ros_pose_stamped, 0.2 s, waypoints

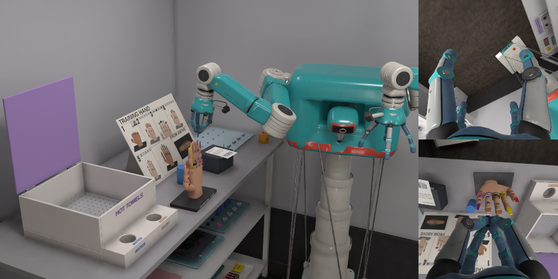R 314 -489 273, -2 -18 -98, 62 -78 13, 2, tips 0 -8 123, 7 0 123, 0 7 123, -7 0 124. L 489 148 348, 0 0 -100, 0 -100 0, 126, tips 0 73 123, 73 0 123, 0 -73 123, -73 0 123. Base. Camera 2011 64 921, -89 -27 -36, -29 96 0
right_pose: {position: {x: 0.3145, y: -0.4889, z: 0.2732}, orientation: {x: 0.942, y: 0.324, z: -0.038, w: 0.081}}
right_gripper: {position: 0.0018}
right_thumb: {thumb_x: 0.0000, thumb_y: -0.0077, thumb_z: 0.1229}
right_index: {index_x: 0.0070, index_y: 0.0000, index_z: 0.1235}
right_middle: {middle_x: 0.0000, middle_y: 0.0075, middle_z: 0.1234}
right_ring: {ring_x: -0.0073, ring_y: 0.0000, ring_z: 0.1236}
left_pose: {position: {x: 0.4885, y: 0.1478, z: 0.3483}, orientation: {x: 1.000, y: 0.000, z: -0.001, w: 0.000}}
left_gripper: {position: 0.1261}
left_thumb: {thumb_x: 0.0000, thumb_y: 0.0727, thumb_z: 0.1231}
left_index: {index_x: 0.0728, index_y: 0.0000, index_z: 0.1231}
left_middle: {middle_x: 0.0000, middle_y: -0.0728, middle_z: 0.1231}
left_ring: {ring_x: -0.0728, ring_y: 0.0000, ring_z: 0.1231}
base: {forward: 0.0000, left: 0.0000, turn_left: 0.000}

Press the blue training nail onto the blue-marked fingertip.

right_pose: {position: {x: 0.3143, y: -0.4882, z: 0.2691}, orientation: {x: 0.937, y: 0.338, z: -0.038, w: 0.086}}
right_gripper: {position: 0.0000}
right_thumb: {thumb_x: 0.0000, thumb_y: -0.0017, thumb_z: 0.1196}
right_index: {index_x: -0.0038, index_y: 0.0000, index_z: 0.1171}
right_middle: {middle_x: 0.0000, middle_y: -0.0027, middle_z: 0.1171}
right_ring: {ring_x: 0.0029, ring_y: 0.0000, ring_z: 0.1183}
left_pose: {position: {x: 0.4883, y: 0.1477, z: 0.3484}, orientation: {x: 1.000, y: 0.000, z: 0.000, w: 0.000}}
